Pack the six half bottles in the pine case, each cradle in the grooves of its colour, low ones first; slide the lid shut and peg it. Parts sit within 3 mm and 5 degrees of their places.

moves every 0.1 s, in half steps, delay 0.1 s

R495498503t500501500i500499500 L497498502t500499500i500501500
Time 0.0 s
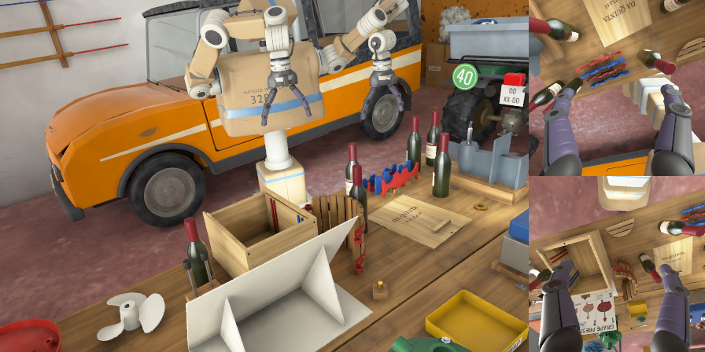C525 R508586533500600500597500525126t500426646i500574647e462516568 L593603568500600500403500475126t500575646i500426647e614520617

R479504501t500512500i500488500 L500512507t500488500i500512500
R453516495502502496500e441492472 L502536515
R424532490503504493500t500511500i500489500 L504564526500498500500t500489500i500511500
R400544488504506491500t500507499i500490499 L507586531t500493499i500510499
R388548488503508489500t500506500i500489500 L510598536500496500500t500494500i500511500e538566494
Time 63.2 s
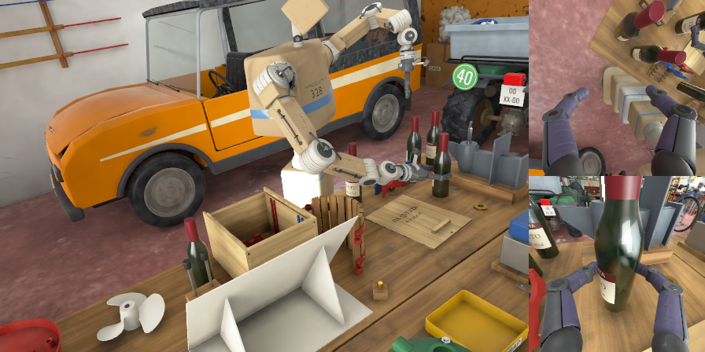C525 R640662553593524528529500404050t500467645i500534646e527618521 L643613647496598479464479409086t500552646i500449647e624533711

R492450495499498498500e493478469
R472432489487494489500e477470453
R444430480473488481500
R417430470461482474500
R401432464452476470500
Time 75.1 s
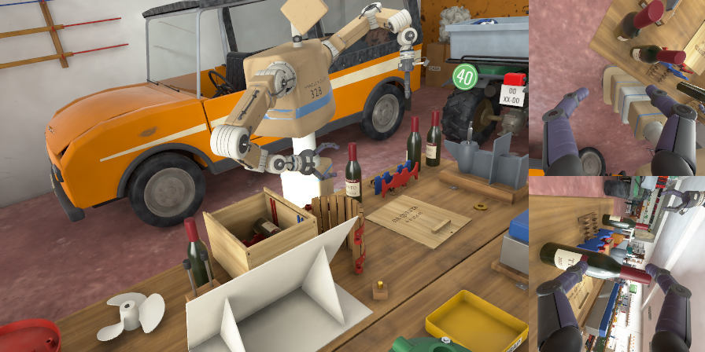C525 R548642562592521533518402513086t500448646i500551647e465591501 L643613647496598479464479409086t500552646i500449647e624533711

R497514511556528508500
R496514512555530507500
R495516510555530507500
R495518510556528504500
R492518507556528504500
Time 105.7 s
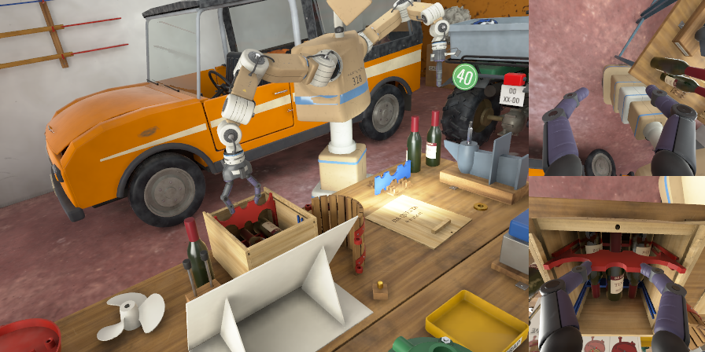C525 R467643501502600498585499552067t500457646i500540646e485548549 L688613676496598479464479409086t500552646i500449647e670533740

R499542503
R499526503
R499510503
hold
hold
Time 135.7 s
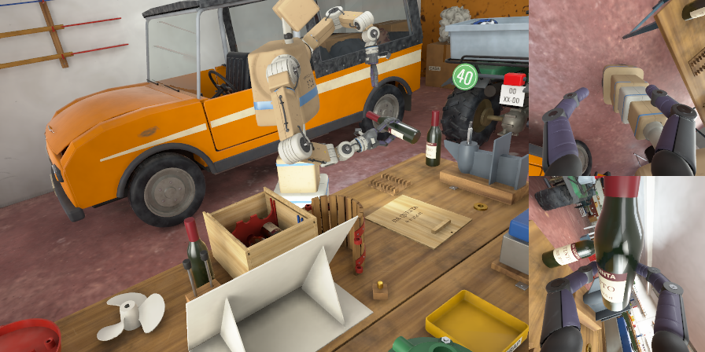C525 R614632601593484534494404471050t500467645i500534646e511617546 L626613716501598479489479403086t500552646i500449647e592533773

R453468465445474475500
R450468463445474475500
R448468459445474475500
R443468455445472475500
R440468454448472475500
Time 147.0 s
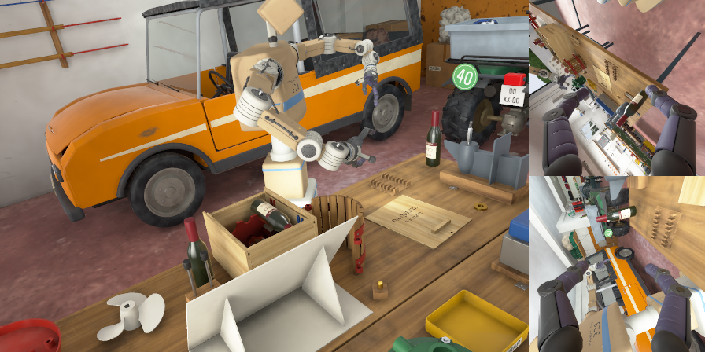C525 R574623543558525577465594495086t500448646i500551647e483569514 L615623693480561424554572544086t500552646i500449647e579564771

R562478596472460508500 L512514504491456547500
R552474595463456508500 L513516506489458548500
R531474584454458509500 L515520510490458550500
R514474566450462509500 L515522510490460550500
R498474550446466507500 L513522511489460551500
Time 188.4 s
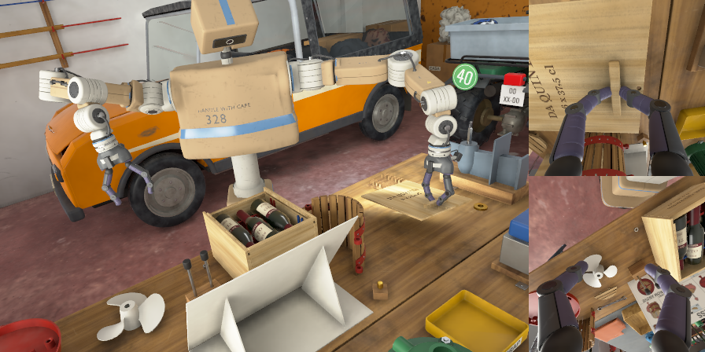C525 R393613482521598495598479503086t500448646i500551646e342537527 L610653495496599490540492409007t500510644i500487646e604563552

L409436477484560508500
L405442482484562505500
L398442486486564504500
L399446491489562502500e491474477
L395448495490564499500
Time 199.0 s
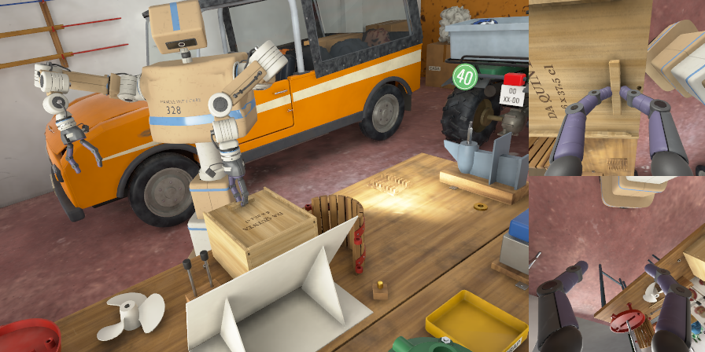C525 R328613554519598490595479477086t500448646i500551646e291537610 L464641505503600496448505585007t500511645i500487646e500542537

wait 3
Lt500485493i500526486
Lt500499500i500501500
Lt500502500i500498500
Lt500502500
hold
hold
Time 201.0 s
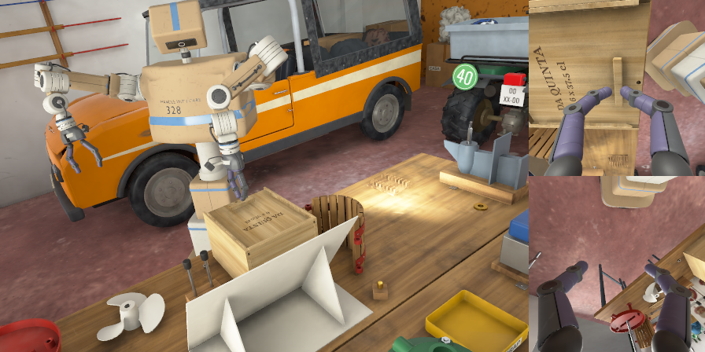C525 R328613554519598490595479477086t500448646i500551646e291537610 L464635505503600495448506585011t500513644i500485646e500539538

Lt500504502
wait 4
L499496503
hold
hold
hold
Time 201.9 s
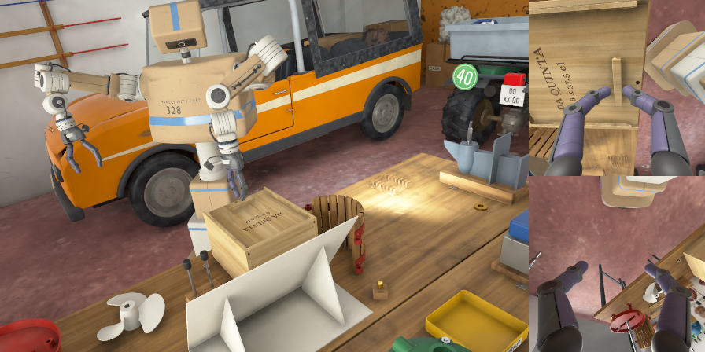C525 R328613554519598490595479477086t500448646i500551646e291537610 L464635505503600495448506585016t500517646i500484647e500538538

L504476502500498500500t500508500i500492500
L504452500501494502500
L514442492499478505500
L526444482498458508500
L541454475498444513500
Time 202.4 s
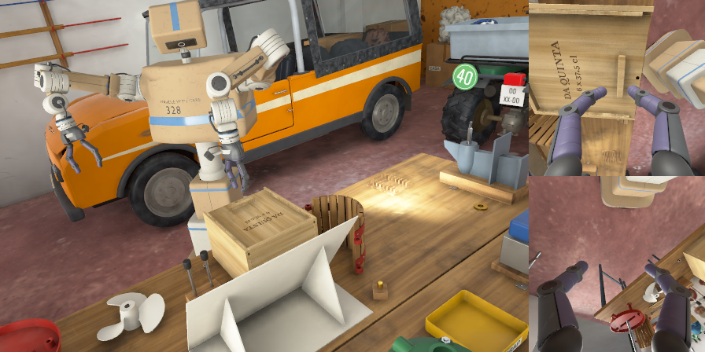C525 R328613554519598490595479477086t500448646i500551646e291537610 L466625503501600495438505578031t500524646i500477647e502534540

L549464473497440514500
L554472473498440513500
L558476472498436513500
L562480475500438512500
L567484476500438512500
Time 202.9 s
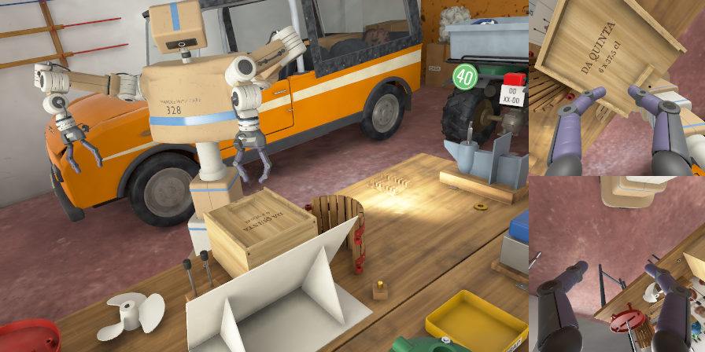C525 R328613554519598490595479477086t500448646i500551646e291537610 L479617495492599491405495531032t500525646i500476647e515534544

L568488478500438512500
L569490479500438512500
L570494481500438512500
L570496484502436511500
L567500488502438511500
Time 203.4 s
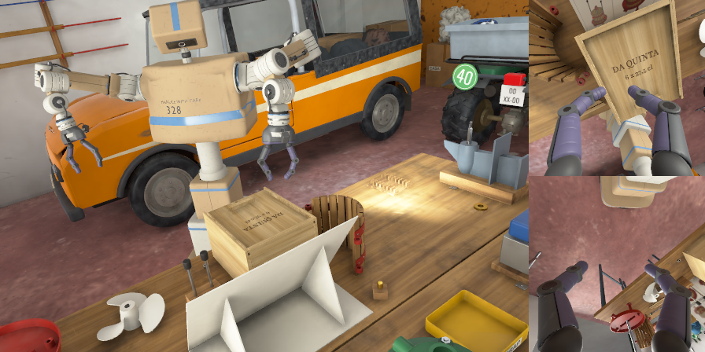C525 R328613554519598490595479477086t500448646i500551646e291537610 L498615489487598486405484472032t500525646i500476647e527538549

L562504491502440511500
L560506492503438510500
L557508494503438510500
L552512497503440510500e514512508
L550514498504438511500
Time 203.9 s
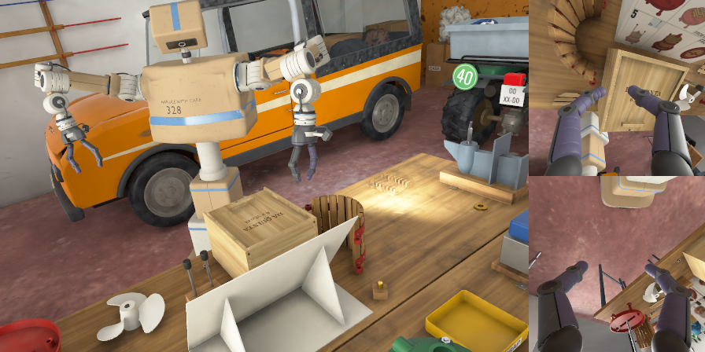C525 R328613554519598490595479477086t500448646i500551646e291537610 L515617486486597481440477424032t500525646i500476647e534543552

L546516498504438511500
L540518501503438510500
L537522503503438510500
L535524504506438510500
L529526506506440510500
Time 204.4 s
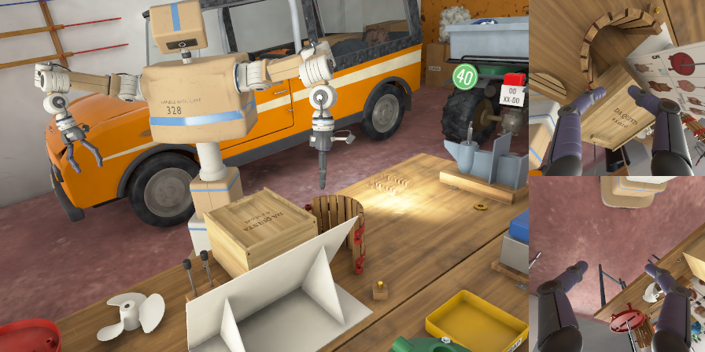C525 R328613554519598490595479477086t500448646i500551646e291537610 L527623485488597478495477403032t500525646i500476647e539548554

L525526506505446509500
L517520506504458507500
L510512505501470506500
L505504504500484504500
L500500504
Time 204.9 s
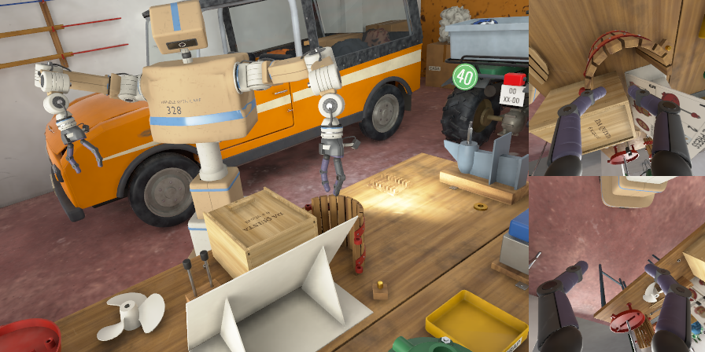C525 R328613554519598490595479477086t500448646i500551646e291537610 L533629486490597478536483408032t500525646i500476647e541553555

hold
hold
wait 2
L498494504
L495494503
hold
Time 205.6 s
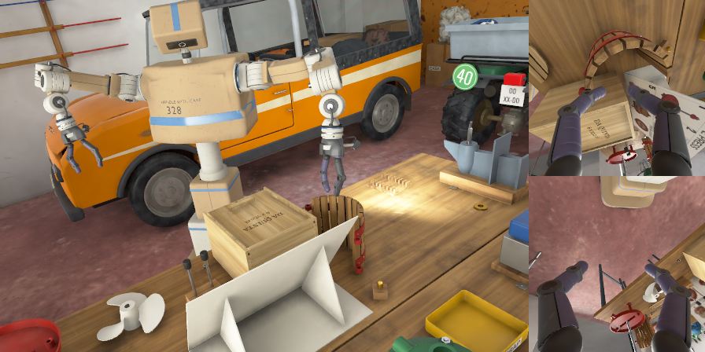C525 R328613554519598490595479477086t500448646i500551646e291537610 L533629486489597478537483409032t500525646i500476647e541553555

hold
hold
B502501500
B507505500
B514510500
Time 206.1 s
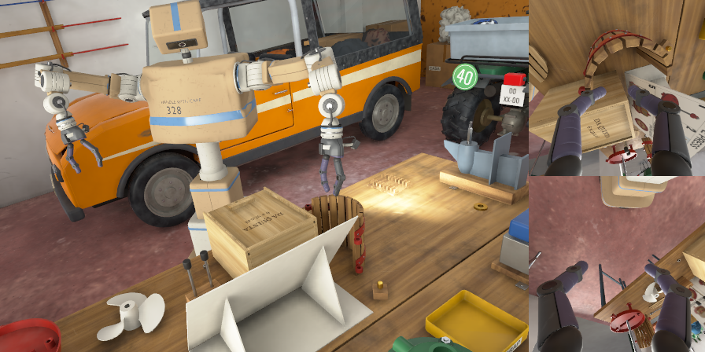C525 R328613554519598489595479477086t500448646i500551646e291537610 L533629486489597477536483409032t500525646i500476647e541553555

B522515500
B529520500
B534524500
B537526500
B540528500
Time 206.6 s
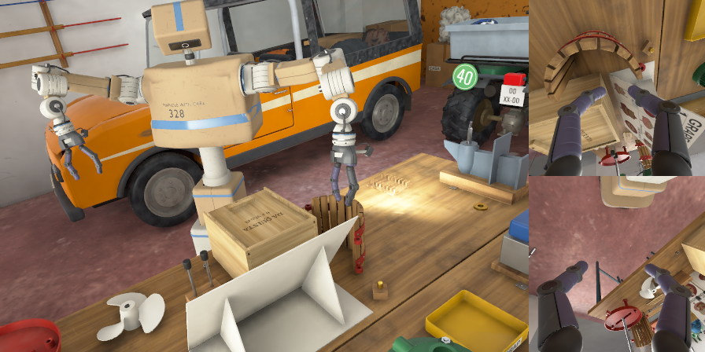C525 R335613536519598490595479477086t500448646i500551646e297537595 L539629468490597478536483408032t500525646i500476647e546553540

B540529500
B540529499
B538526499
B535524500
B529520500
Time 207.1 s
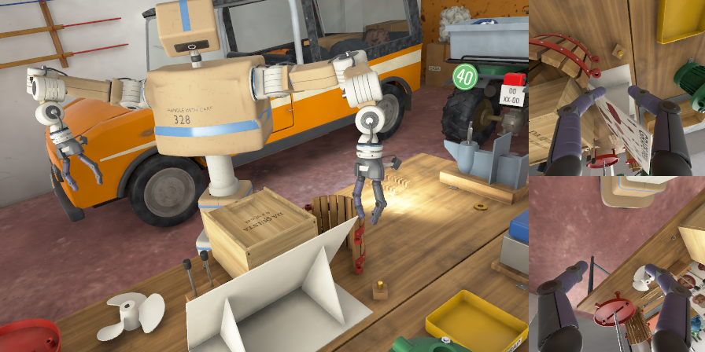C525 R345613512519598490595479476086t500448646i500551646e307537571 L549630444489597478536483408032t500525646i500476647e556553515

B522516500
B515510500
B508505500
hold
hold
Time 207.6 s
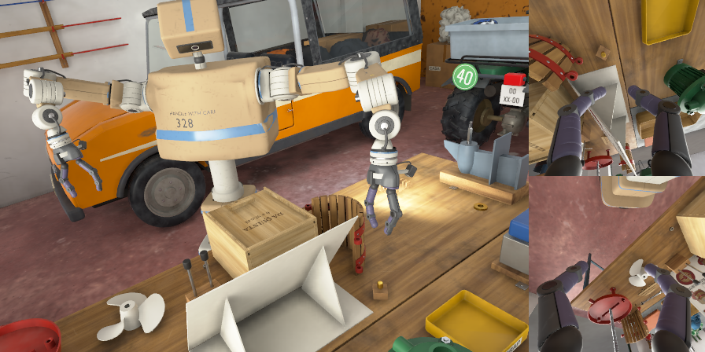C525 R349613502519598490595479476086t500448646i500551646e311538559 L553629434489597478536483408032t500525646i500476647e562553504

hold
hold
hold
hold
hold
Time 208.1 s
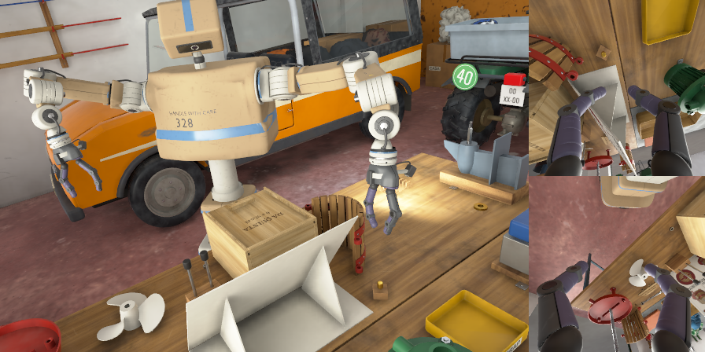C525 R348613502519598490595479476086t500448646i500551646e312537559 L553630434489597478536483408032t500525646i500476647e561553503

L503506505501486502500
L507518508503470505500
L511532510505454509500
L511542510506446510500
L507552512506442510500
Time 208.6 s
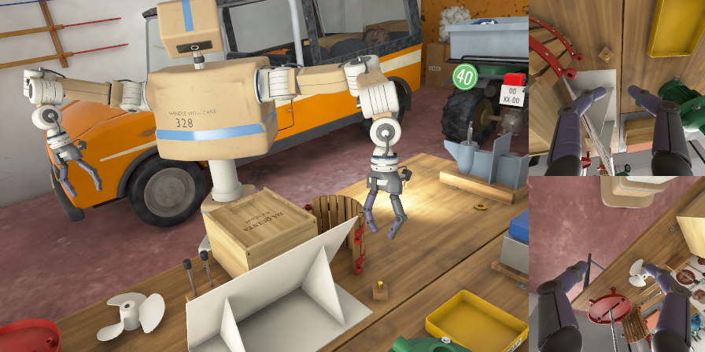C525 R348613503519598490595479476086t500448646i500551646e312537559 L554635435491597478559488421032t500525646i500476647e562556504

L504562514506440510500
L495576515506446510500
L489584513508452509500
L489570509504468507500
L491550505502484503500
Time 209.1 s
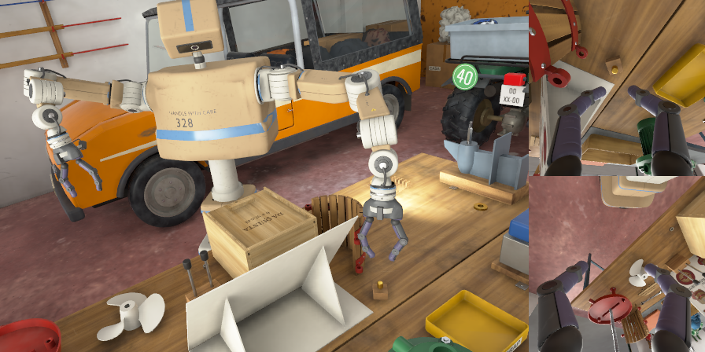C525 R348613503519598490595479476086t500448646i500551646e312537559 L554656438492598481591499458032t500525646i500476647e561565502

L495526503
hold
hold
hold
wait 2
L500496500
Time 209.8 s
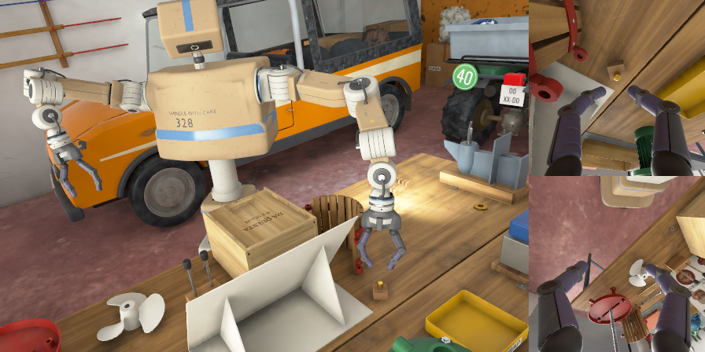C525 R348613503519598490595479476086t500448646i500551646e312537559 L553661438492598481592500462032t500525646i500476647e560569501

hold
hold
hold
L497520502499498498500t500496499i500504499
L495544499t500493498i500510497
L495546499t500499500i500501500
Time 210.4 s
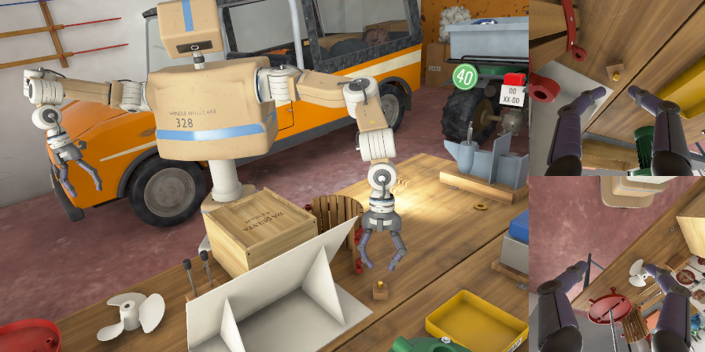C525 R348613503519598490595479476086t500448646i500551646e312537559 L553663438492598481593500462031t500524646i500476647e559570501

L496536498
L497530499498500501500
L498524501
L498512501
hold
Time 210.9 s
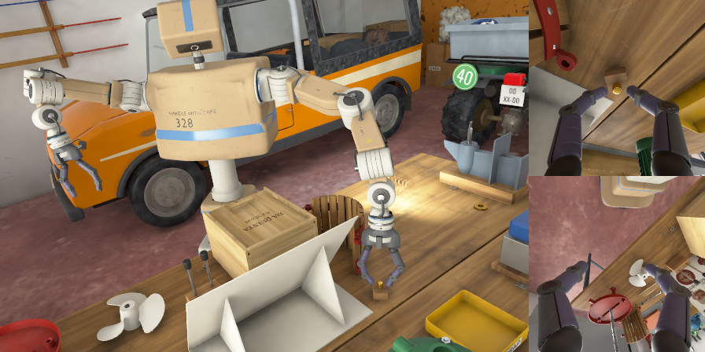C525 R348613503519598490595479476086t500448646i500551646e312537559 L553674436492598481593500463028t500523646i500478646e555577498

hold
Lt500495500i500505500
hold
Lt500495500i500505500
Lt500495500i500505500
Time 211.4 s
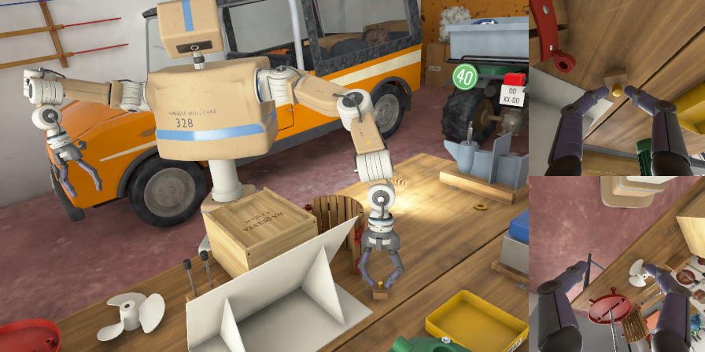C525 R348613503519598490595479476086t500448646i500551646e312537559 L553674436492598480593500463021t500519646i500481647e555577498

Lt500495500i500505500
Lt500495500i500505500
Lt500495500i500505500
Lt500497499i500504499
Lt500492496i500513494
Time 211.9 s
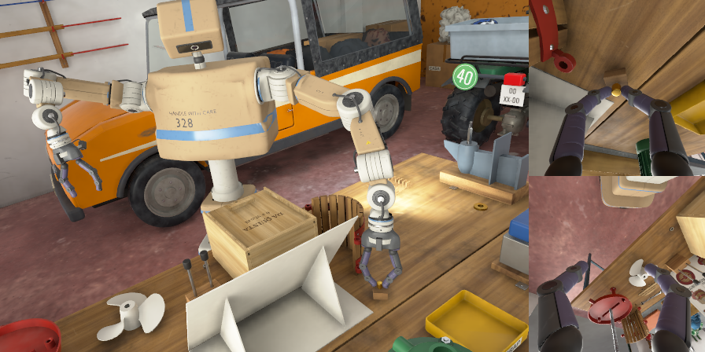C525 R348613503519598490595479476086t500448646i500551646e312537559 L553674436492598480593500463011t500513647i500486647e555577498

Lt500486493i500522489
Lt500484492i500524488
hold
hold
L498474504
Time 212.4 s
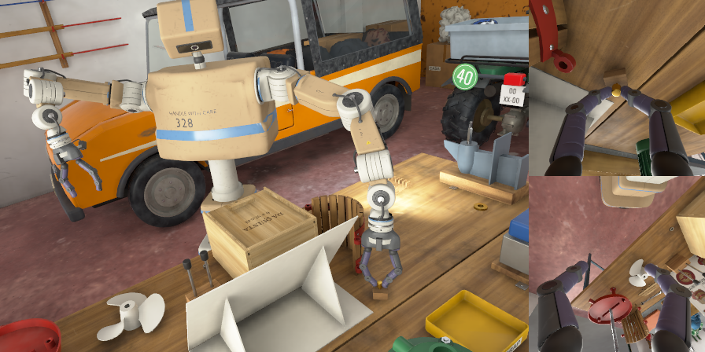C525 R348613503519598490595479476086t500448646i500551646e312537559 L553674436492598480593500463008t500512645i500487646e555577498

L499450503
L502430503500502500500
L501414506498506501500e522452513
L508396514489518502500e546446538
L513388522480532502500
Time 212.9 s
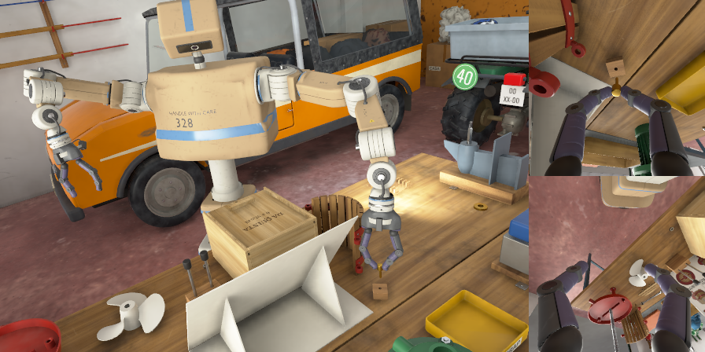C525 R348613502519598490595479476086t500448646i500551646e312537559 L553658436491597478591499459008t500512645i500487646e560569501

L503390536478544506500
L483398545476554510500
L455412550478558511500
L435422555483558510500
L419434560487556510500
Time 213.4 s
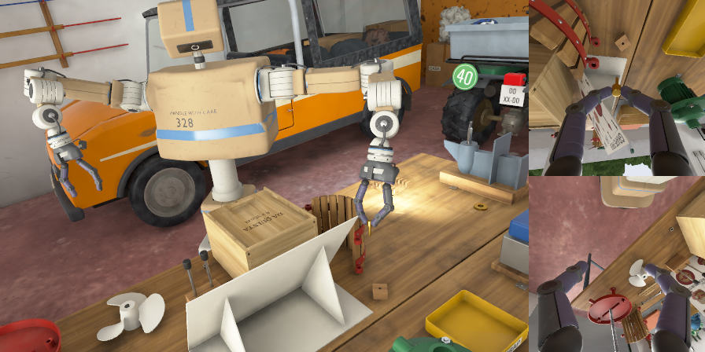C525 R349613503519598490595479476086t500448646i500551646e312537559 L548631447472590466564491424008t500512645i500487646e575562522

L407444563490554511500
L401454564493552509500
L401460564497548507500
L399466565498548504500
L399474565499548503500
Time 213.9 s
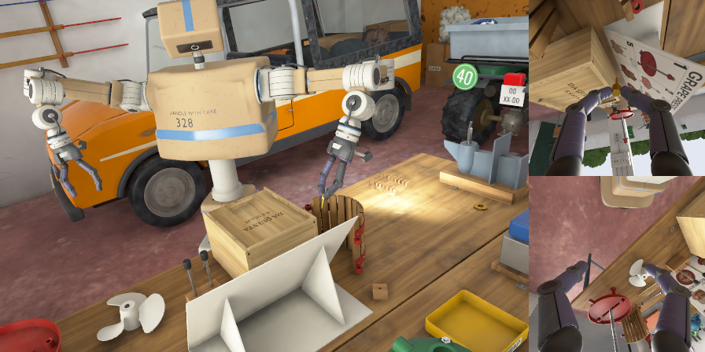C525 R348613503519598490595479476086t500448646i500551646e312537558 L522618464453586477523487404008t500512645i500487646e578562528

L396478567501550502500
L397480569500550500500e476474456
L394486573501554497500
L397490573500556496500
L399496577500558496500
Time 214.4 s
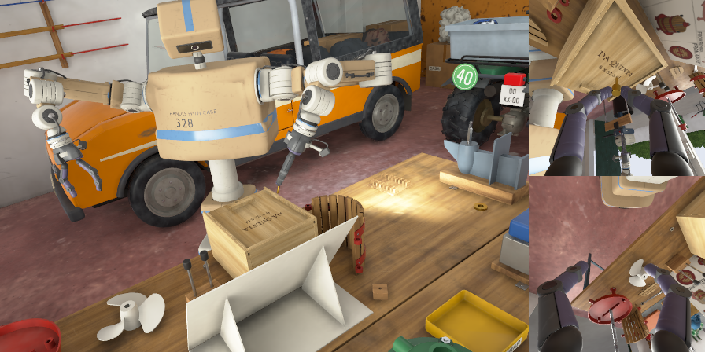C525 R348613503519598490595479476086t500448646i500551646e312538558 L495614482450587500477486404008t500512645i500487646e573556518

L400500578498560492500
L409504578498562489500
L417508575497562488500
L425514573495562487500e384466427
L437518566493560488500e379470442
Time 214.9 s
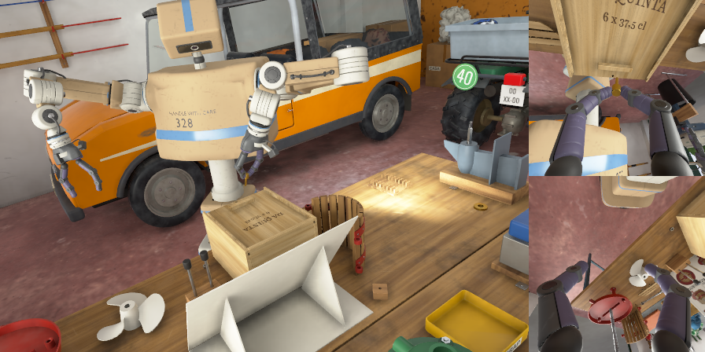C525 R348613503519598490595479476086t500448646i500551646e312537559 L471616502466592522427489432008t500512645i500487646e552547497

L448524561490560487500e375478454
L458530555489560486500e372484465
L472534543490556487500e384492481
L481538530488550488500
L491540508490536492500
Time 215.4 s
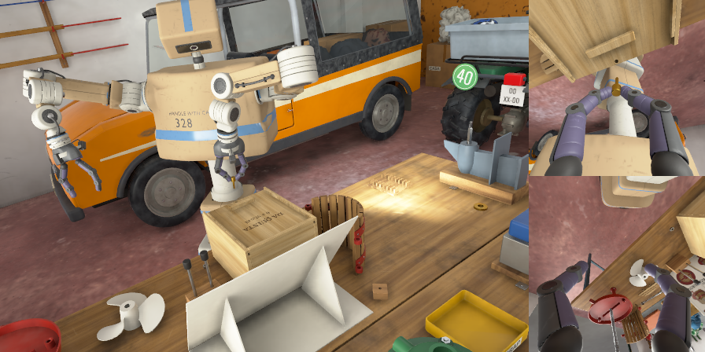C525 R348613503519598490595479476086t500448646i500551646e312537559 L459624516493597524402497482008t500512645i500487646e518541485

L499534491493520497500
L504520491497510499500
hold
hold
L501496502498500501500
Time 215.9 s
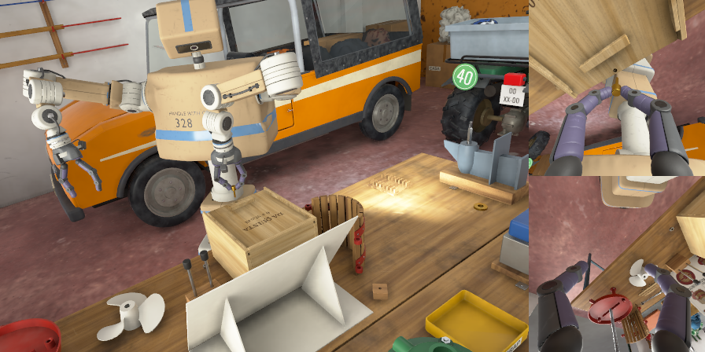C525 R348613503519598490595479476086t500448646i500551646e312537559 L459631515500598521400500497008t500512645i500487646e507544484

hold
L505500497
L507504491
L505506490
L505506490
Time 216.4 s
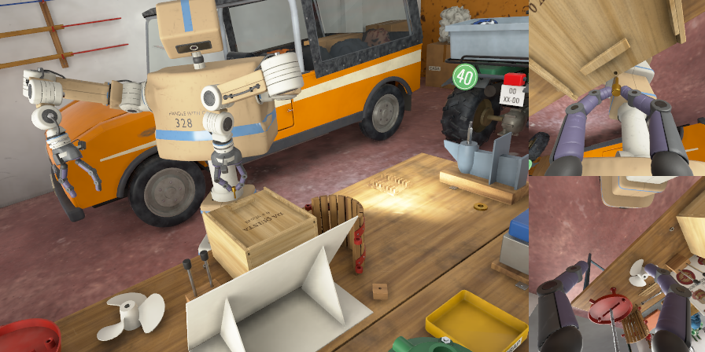C525 R348613503519598490595479476086t500448646i500551646e312537559 L459631513499598521400500497008t500512645i500487646e508544484

L504506495
L503504501
L502502503
hold
hold
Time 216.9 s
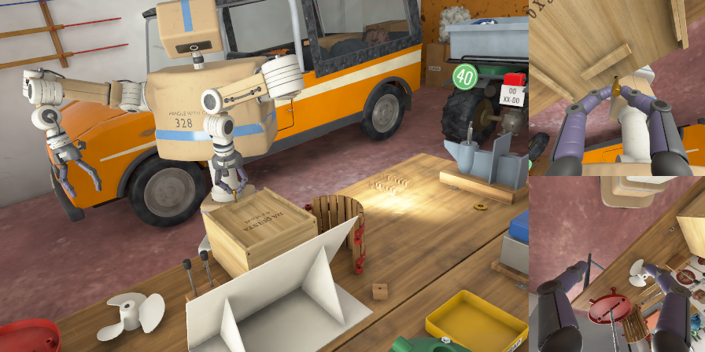C525 R348613503519598490595479476086t500448646i500551646e312537559 L459633512499598521400500497008t500512645i500487646e508545484

hold
hold
hold
L505500501
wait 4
L502500503502500499500
L500502504
L502504503
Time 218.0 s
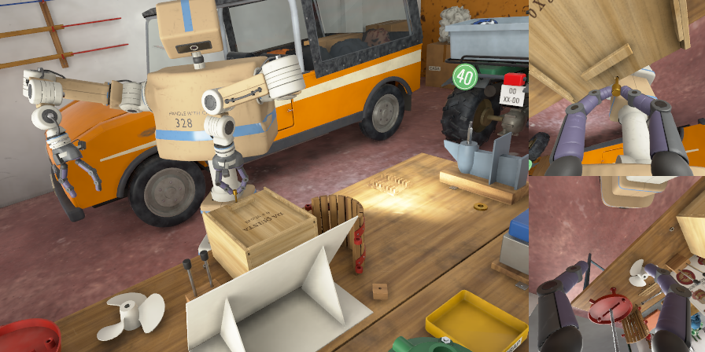C525 R348613503519598490595479476086t500448646i500551646e312537559 L460634512500598521400500497008t500512645i500487646e508546483

L502506503
L502508503
L503510501
L503510501
L503510501
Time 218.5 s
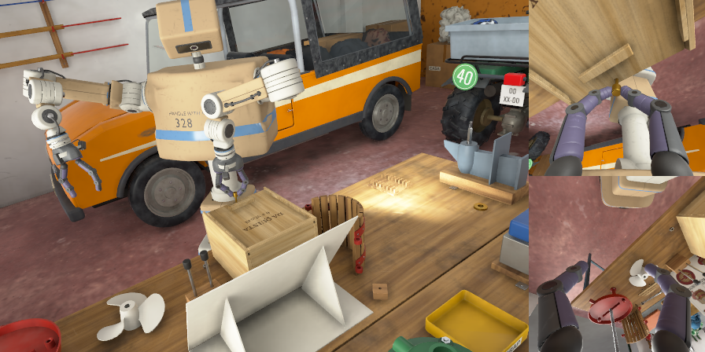C525 R348613503519598490595479476086t500448646i500551646e312537559 L459636512500598522400501497008t500512645i500487646e507548483

L501510502
L501508502
L503508501
L504508502
L504510502
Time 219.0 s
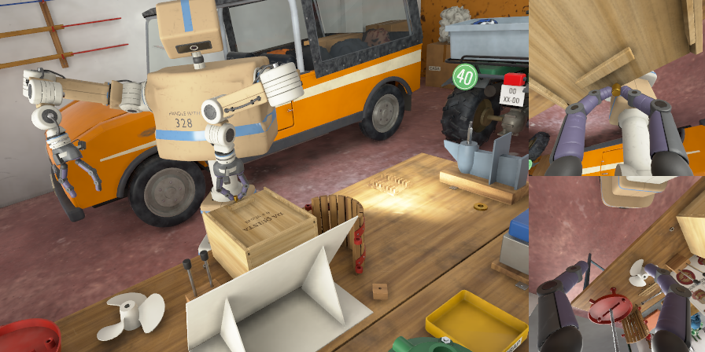C525 R348613503519598490595479476086t500448646i500551646e312537559 L459639512500598522400501497008t500512645i500487646e507550482

L503510501
hold
L503498501
hold
hold
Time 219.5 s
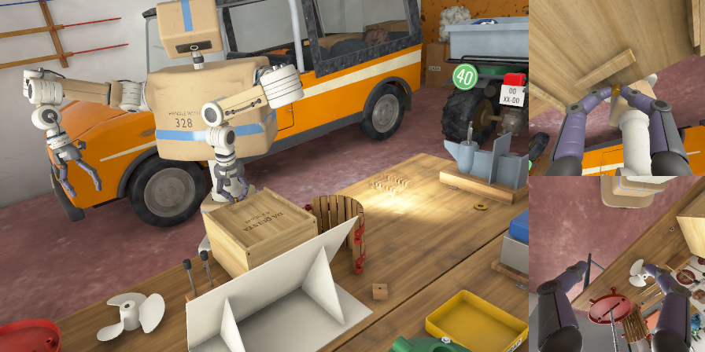C525 R348613503519598490595479476086t500448646i500551646e312537559 L459641512500598522400500497008t500512645i500487646e507551482

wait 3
Lt500492497i500514494
Lt500499500i500501500
Lt500502500i500498500
Lt500504500i500496500
Lt500510500i500491500
Lt500511500i500490500
Lt500512500i500490500
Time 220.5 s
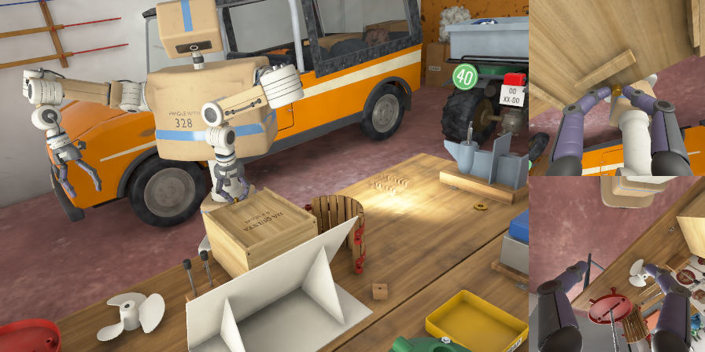C525 R348613503519598490595479476086t500448646i500551646e312537559 L459641512500598522400500497020t500518645i500482646e507551482

Lt500506500i500492500
L502498503t500500501i500494500
hold
Li500498501
Lt500499500i500502501
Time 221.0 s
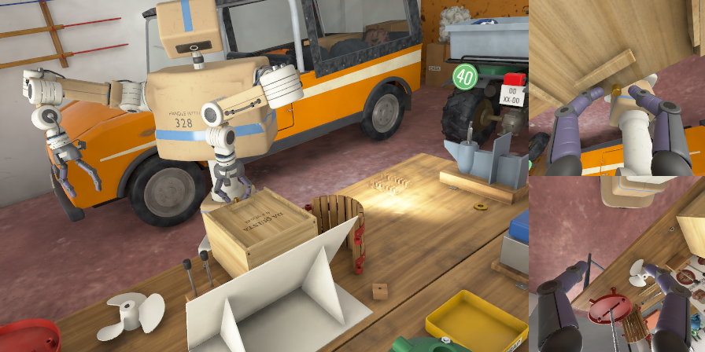C525 R348613503519598490595479476086t500448646i500551646e312537559 L459641512500598522400501497036t500525646i500472646e507551482

Li500503501
L503490501i500504500
L501474502i500504500
L502454503t500512500i500490500
L502438503t500516500i500485500
L502428496
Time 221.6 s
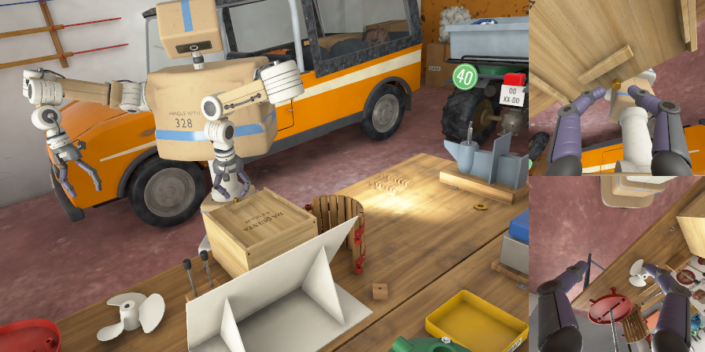C525 R348613503519598490595479476086t500448646i500551646e312537559 L459635512500598521400500497035t500526646i500475647e508547483

L503420489
L502422485
L502432485i500498500e512452521
L501454490e507458519
L503480498e501482509
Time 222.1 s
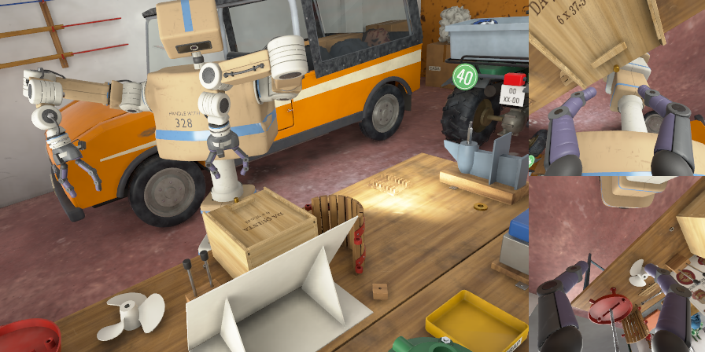C525 R348613503519598490595479476086t500448646i500551646e312538559 L459615509499598521400500497062t500540646i500461647e512534488

hold
hold
hold
hold
hold
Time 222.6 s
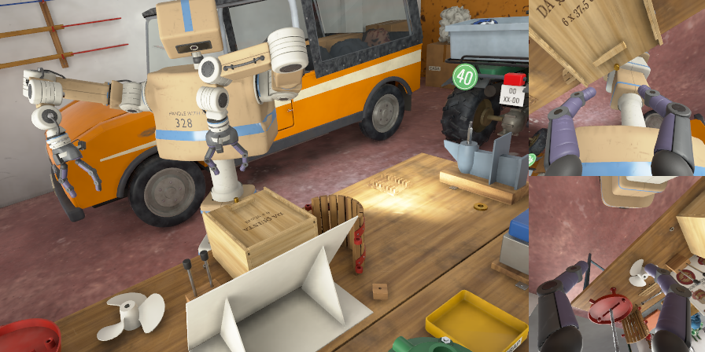C525 R348613503519598490595479476086t500448646i500551646e312537559 L459613509500598522400501497063t500540646i500460647e513531489

hold
hold
hold
hold
hold
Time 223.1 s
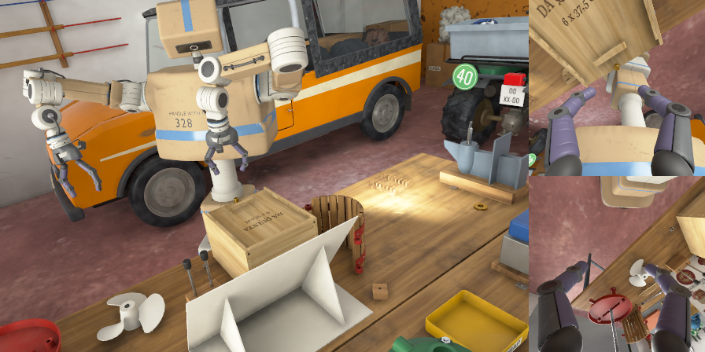C525 R348613503519598490595479476086t500448646i500551646e312537559 L459613509500598522400501497063t500540646i500460647e513531489

done
